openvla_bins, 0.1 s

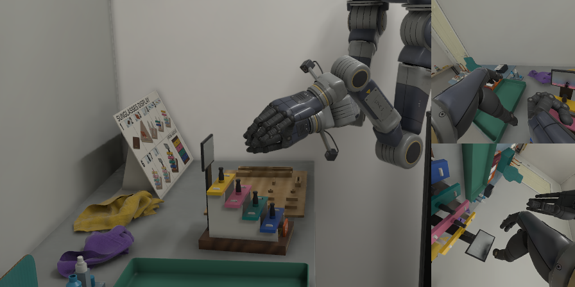R 96 -3 1458, -94 15 30, -25 27 -93, 53, tips 15 13 125, 23 81 126, 7 80 126, -10 40 66, -22 39 60. L 118 -9 1330, -44 84 33, 76 15 64, 96, tips 15 12 123, 21 -106 124, 4 -106 125, -13 -107 122, -28 -104 102. Base. Camera 1438, -4 -97 -26

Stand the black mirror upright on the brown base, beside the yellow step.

done
